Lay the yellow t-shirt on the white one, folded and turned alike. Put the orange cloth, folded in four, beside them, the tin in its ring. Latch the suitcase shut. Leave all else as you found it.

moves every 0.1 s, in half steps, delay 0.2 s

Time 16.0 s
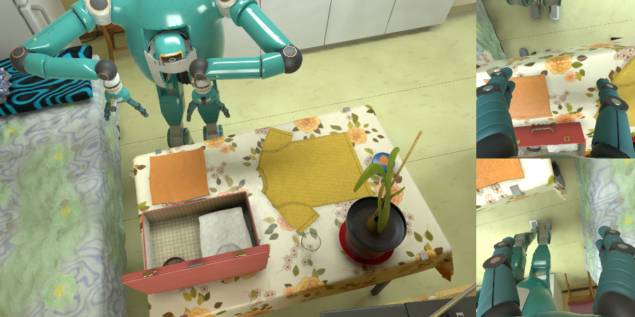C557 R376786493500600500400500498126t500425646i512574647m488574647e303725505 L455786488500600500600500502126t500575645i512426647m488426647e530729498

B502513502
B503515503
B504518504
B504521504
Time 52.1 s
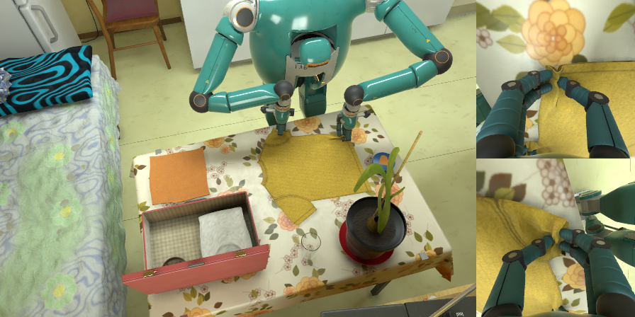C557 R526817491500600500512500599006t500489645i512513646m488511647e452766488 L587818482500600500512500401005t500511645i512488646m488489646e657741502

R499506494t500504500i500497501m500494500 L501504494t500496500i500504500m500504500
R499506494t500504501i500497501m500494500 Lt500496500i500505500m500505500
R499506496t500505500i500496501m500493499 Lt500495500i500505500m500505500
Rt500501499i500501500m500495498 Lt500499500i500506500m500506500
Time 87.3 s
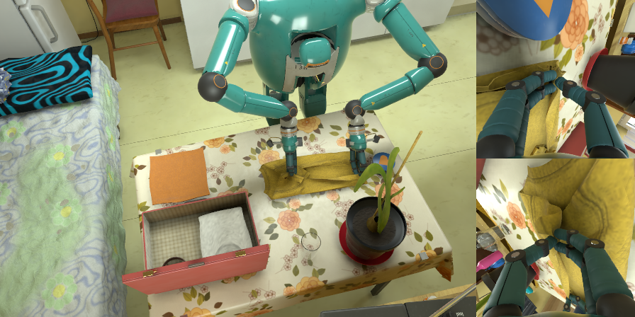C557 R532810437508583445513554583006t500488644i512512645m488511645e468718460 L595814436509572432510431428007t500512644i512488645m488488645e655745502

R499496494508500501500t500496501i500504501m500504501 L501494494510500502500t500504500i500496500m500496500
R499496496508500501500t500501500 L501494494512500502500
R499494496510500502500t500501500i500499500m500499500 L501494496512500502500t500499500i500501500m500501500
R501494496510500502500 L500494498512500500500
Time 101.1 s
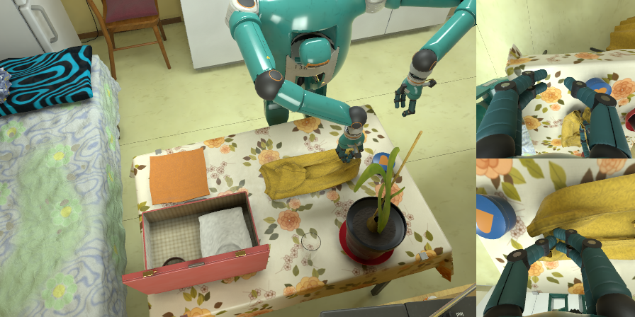C557 R584803449511599502402511481000t500493645i512505647m488506646e509717459 L637786487499600500514500401026t500522645i512479646m488479647e686706541

R469470494505500487500e445478492
R467472494502500488500e444480493
R465472491502500488500e442486497
R463474493504500489500
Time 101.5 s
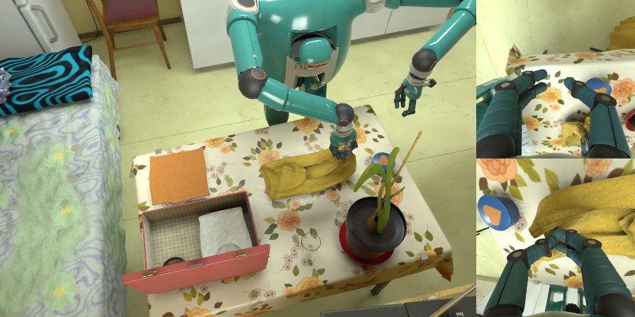C557 R577796447521598503404521482000t500493645i512505647m488506646e496713457 L637786487499600500514500401026t500522645i512479646m488479647e686706541

R461474491502500488500
R459480492502500488500
R457480492502498488500
R455482491505500487500
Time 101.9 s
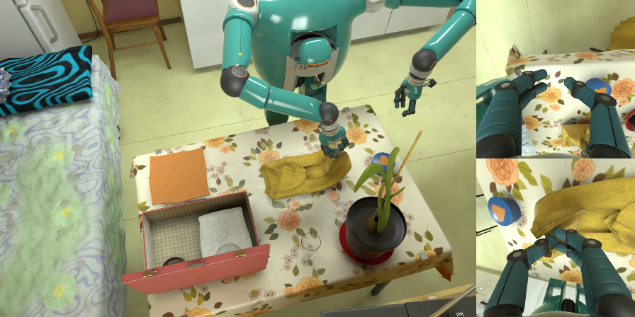C557 R568790446531595505407531482000t500493645i512505647m488506646e482711457 L637786488499600500514500401026t500522645i512479646m488479647e686706541

R453486491504500489500
R453486489502500488500
R453488489502500488500
R453492491502500488500
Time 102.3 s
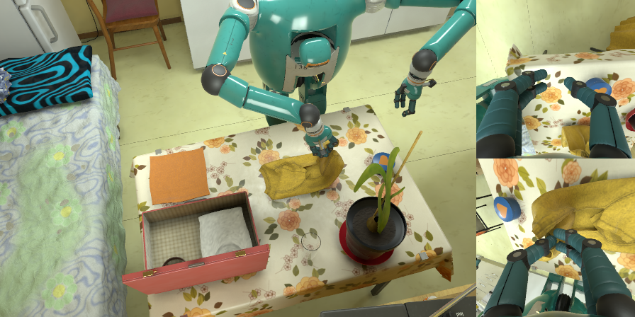C557 R559787444539592507410539483000t500493645i512505647m488506646e468711460 L637786488499600500514500401026t500522645i512479646m488479647e686706541

R453496491503500486500
R451498491505500487500
R461498493504500491500
hold
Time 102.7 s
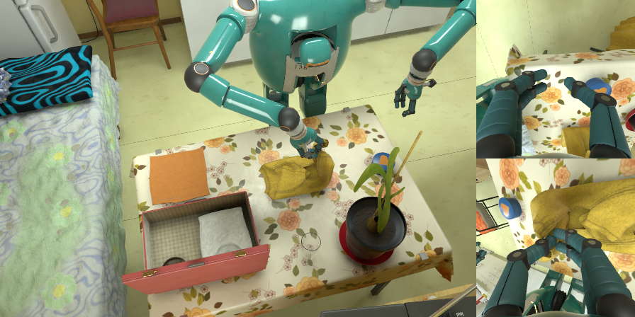C557 R549785442548588509414548484000t500493645i512505647m488506645e455713465 L637786488499600500514500401026t500522645i512479646m488479647e686706541

R498500500
hold
hold
hold
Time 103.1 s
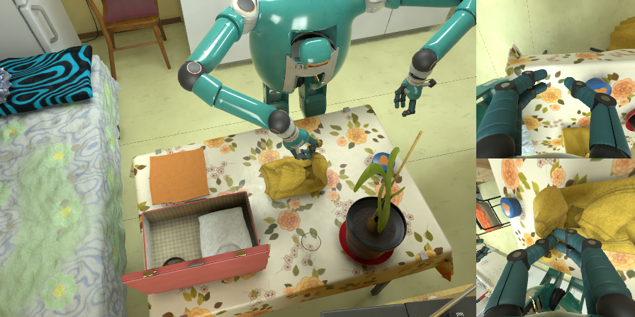C557 R546785442549587509415550484000t500493645i512505647m488506645e453713466 L637786488499600500514500401026t500522645i512479646m488479647e686706541

hold
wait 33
R478502496501500494500
R459504492502500490500
R451508491502500488500
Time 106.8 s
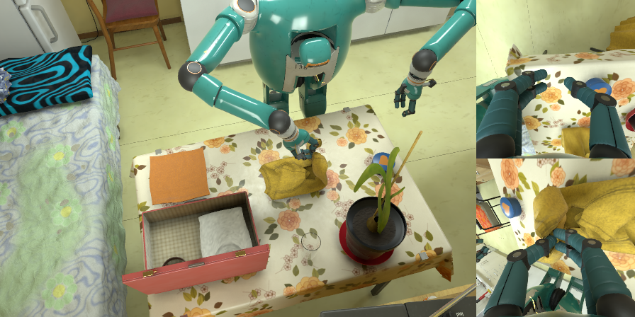C557 R546785441550586510415551484000t500493645i512505647m488506646e451714467 L637786488499600500514500401026t500522645i512479646m488479647e686706541

R453510491503500486500
R457512492503500486500
R457514492502500488500
R459516492502500488500e474514521
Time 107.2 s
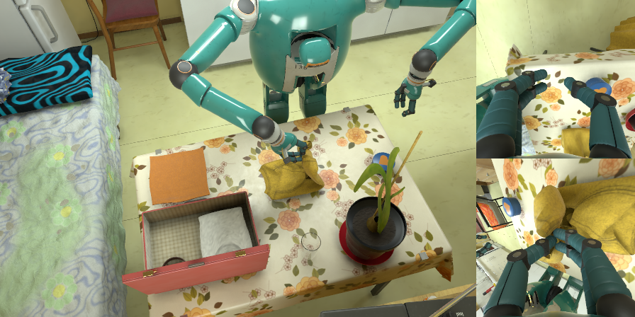C557 R536787440558581511420559485000t500493645i512505647m488506646e442718473 L637786488499600500514500401026t500522645i512479646m488479647e686706541

R461520493502500488500
R463522493501500492500
R467524494501500494500
R469524494
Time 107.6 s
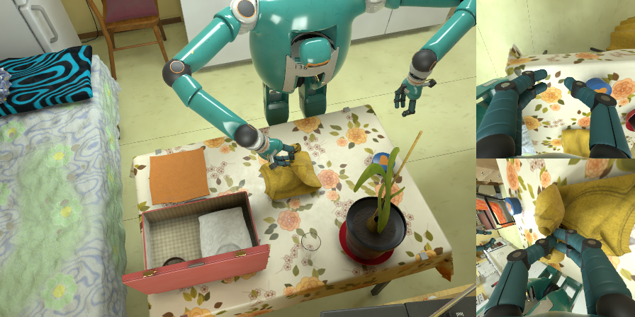C557 R527790438564575512426566486000t500493645i512505647m488506646e437721478 L637786488499600500514500401026t500522645i512479646m488479647e686706541

R471526494
R474528495
R476532496
R480532496
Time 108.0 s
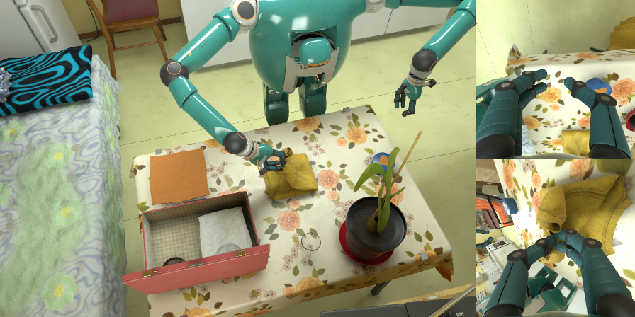C557 R521796436566574512427567486000t500493645i512505647m488506645e435725480 L637786488499600500514500401026t500522645i512479646m488479647e686706541

R484532497
R488534498
R488536498
R492536499
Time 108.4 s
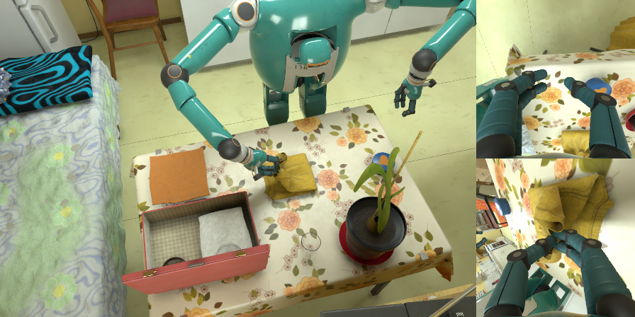C557 R516803436566574512427567486000t500493645i512505647m488506645e435729481 L637786488499600500514500401026t500522645i512479646m488479647e686706541

R496534501
R498520500
R498506500500500502500
R500500500
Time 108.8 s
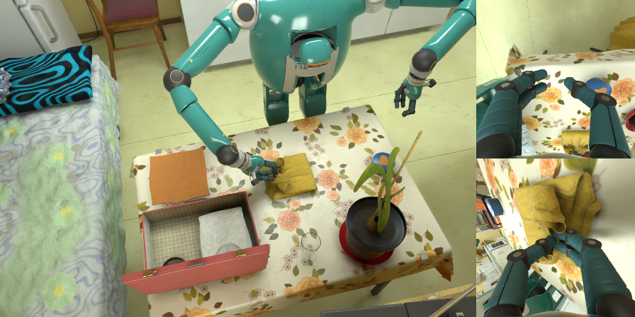C557 R515810436566574512427567486000t500493645i512505647m488506645e436733481 L637786488499600500514500401026t500522645i512479646m488479647e686706541

hold
hold
hold
hold
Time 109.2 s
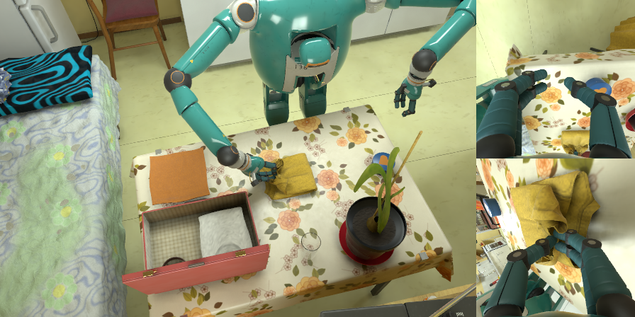C557 R515810435565575512427567486000t500493645i512505647m488506645e436733481 L637786488499600500514500401026t500522645i512479646m488479647e686706541

hold
hold
hold
R502498500500500502500t500526484i500479488m500482490
R504496501499500506500t500511492i500493494m500494496
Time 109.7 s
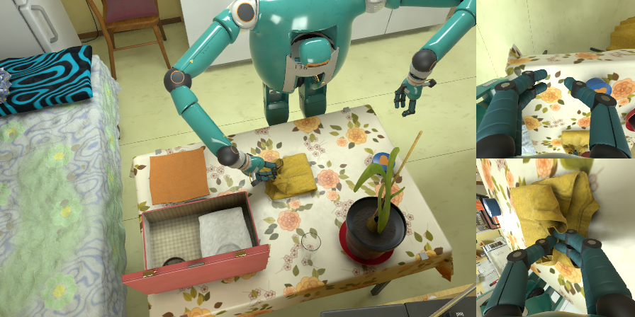C557 R515810435565575512427567486000t500493645i512505647m488506645e436733481 L637786488499600500514500401026t500522645i512479646m488479647e686706541

R504494501498500510500t500491499i500510499m500510500
R504492501498500510500t500483501i500518500m500517501
R504494501498500510500t500481502i500519501m500518502
R504494499499500508500t500487501i500512501m500511501
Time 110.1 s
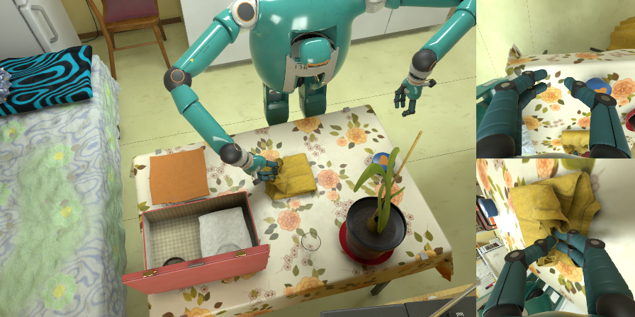C557 R516809436561578511423562485008t500487644i512512646m488513645e437730479 L637786488499600500514500401026t500522645i512479646m488479647e686706541

R504494501499500508500t500496500
R506494501498500510500i500501500
R504494501498500510500m500499500e509480487
R504494501498500510500i500499500
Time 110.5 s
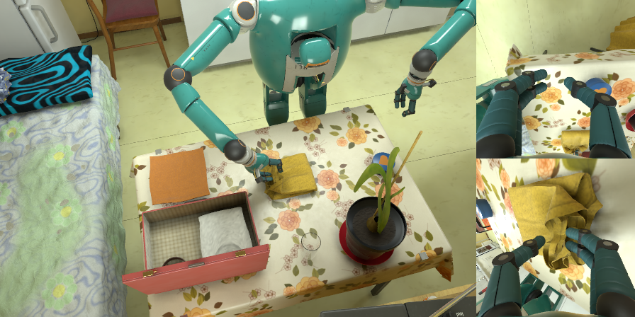C557 R517808436555583510418555484031t500475645i512524647m488524646e438727478 L637786488500600500514500401026t500522645i512479646m488479647e686706541

R494496499498500510500
R487498495498500512500
R484500497498500512500
R484500497498500512500
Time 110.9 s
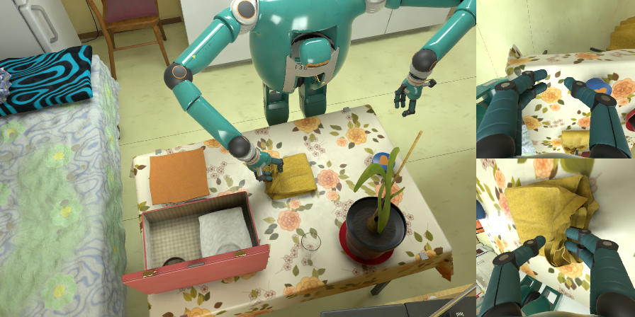C557 R515808435548588509414548484030t500476645i512523647m488523646e439723476 L637786488500600500514500401026t500522645i512479646m488479647e686706541

R482502497497500514500
R482500497497500514500
R482500497497500514500
R482500497498500512500
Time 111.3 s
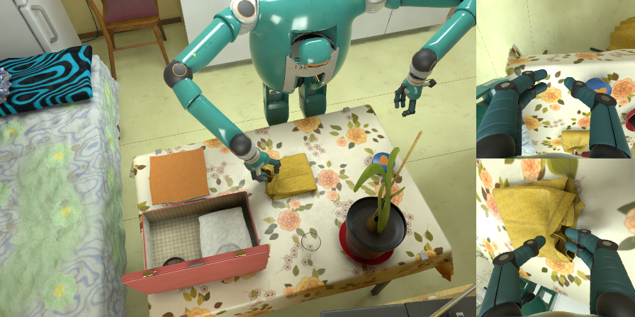C557 R511808435540591507410541483030t500476645i512523647m488523646e439720475 L637786488499600500514500401026t500522645i512479646m488479647e686706541

R484500497498500512500
R482500497497500514500
R482502497497500514500
R485498495498500512500
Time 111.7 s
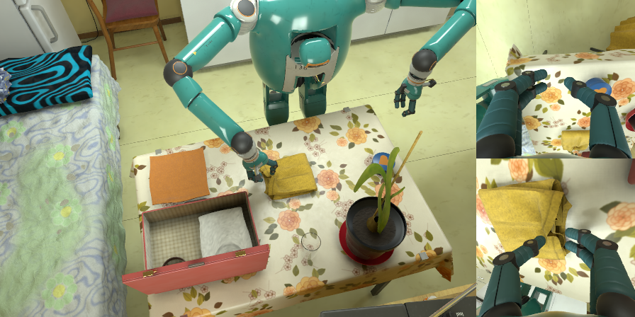C557 R507808434531595505407531482030t500476645i512523647m488523646e440718475 L637786488499600500514500401026t500522645i512479646m488479647e686706541

R490484500500500512500
R493470505500500512500
R495462505498500510500
R495462505498500510500
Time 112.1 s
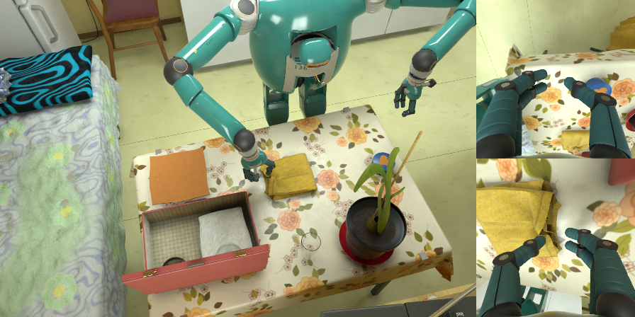C557 R504805434522597504404522482030t500476645i512523647m488523646e440714474 L637786487499600500514500401026t500522645i512479646m488479647e686706541

R495460505498500510500
R495464505498500510500
R497478504e504480499
hold
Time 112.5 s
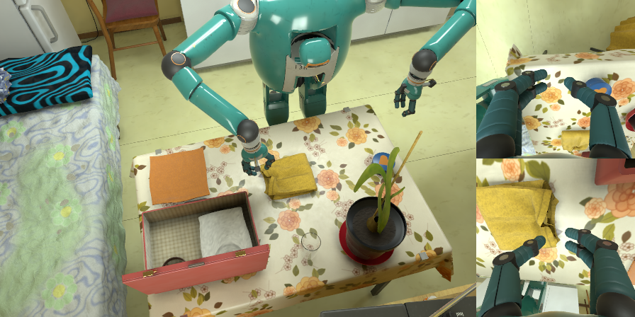C557 R503796435515599502403515482030t500476645i512523647m488523646e440709475 L637786488499600500514500401026t500522645i512479646m488479647e686706541

hold
hold
R512496490500500502500t500496500i500505500m500505500 L474500495500490500500t500505500i500495500m500496500
R522494480501500504500t500493500i500507500m500507500 L449500488500478502500t500509500i500491500m500491500
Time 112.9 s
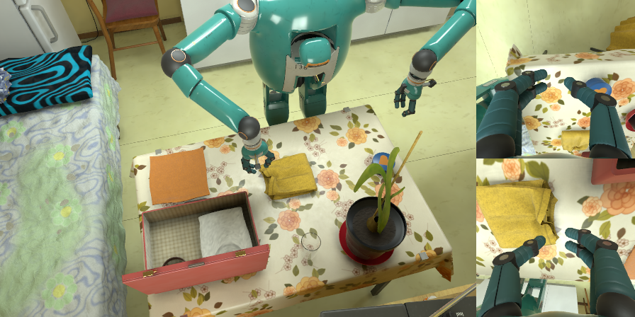C557 R503796435514599503403514482030t500476645i512523647m488523646e440708475 L637786488499600500514500401026t500522645i512479646m488479647e686706541

R526494479 L438500484499474504500
R526494481501500504500i500504500m500504500 L438500484499474504500
R527494485501500504500 L436500482500474502500
R531494486501500504500 L436500482500474502500
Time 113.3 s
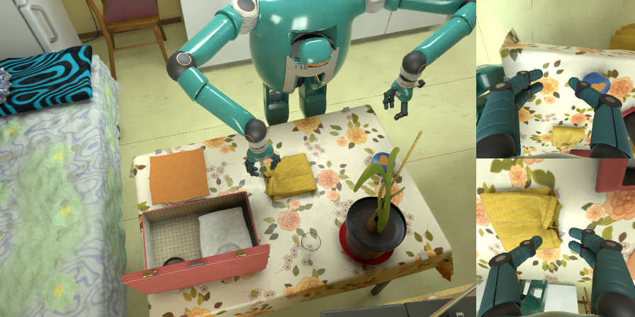C557 R508794431511599504402511482043t500469645i512529647m488529646e446708470 L625786485498600499531500405042t500530645i512471646m488471647e683711531

R533496488501500504500 L434502481497474504500e472516444
R533496488501498504500 L435502479497474504500
R532498490 L435502479499474504500
R534498492501500504500 L435502479499474504500
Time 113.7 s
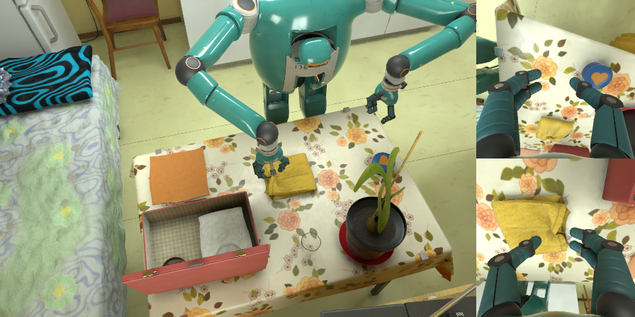C557 R515793428508600505402508481044t500469645i512530647m488530646e454709466 L610786480497600498550500413043t500531645i512470646m488470647e677715518

R536498493 L435502477499474504500
R536500495501500504500 L435504476499474504500
R535500497 L435504476499474504500
R535500497499500504500 L437506478497474504500
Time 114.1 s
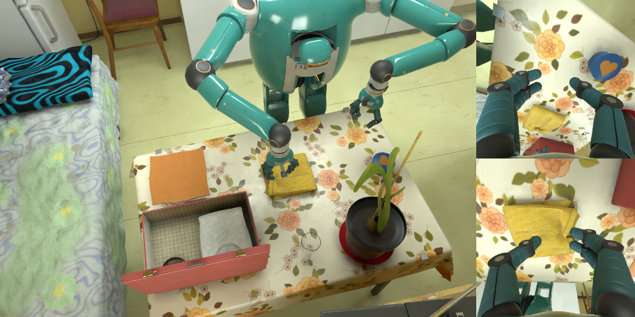C557 R522793426505600506402506481044t500469645i512530647m488530646e462710462 L596787475495600497566501425043t500531645i512470646m488470647e668720506

R535502497501500504500 L437506478498474502500
R537504499501500504500 L439506476500474502500
R537504499501500504500 L439508476499474504500
R535504500501500504500 L441510477497474504500
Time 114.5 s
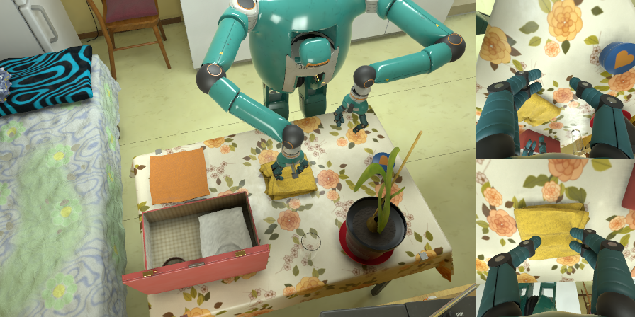C557 R530793426502600507402503481044t500469645i512530647m488530646e470711460 L582788470495600495580501440043t500531645i512470646m488470647e656725496

R532506502 L443510477497474504500
R532508502501500504500 L445510477499474504500
R530510502 L447512478499474504500
R530510502501500504500 L451514480497474504500
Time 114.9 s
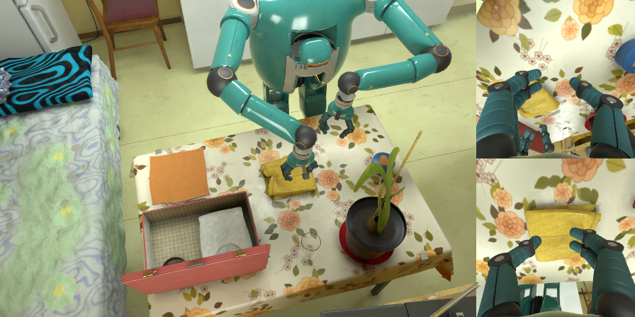C557 R538795426498600508402500481044t500469645i512530647m488530646e478713458 L569791465494600493590503457043t500531645i512470646m488470647e645729489

R528510503 L453516481497474504500
R528510505499500504500 L455516481499474504500
R524514504501500504500 L457518482499474504500e458510486
R522514504501498504500 L461520482497474504500
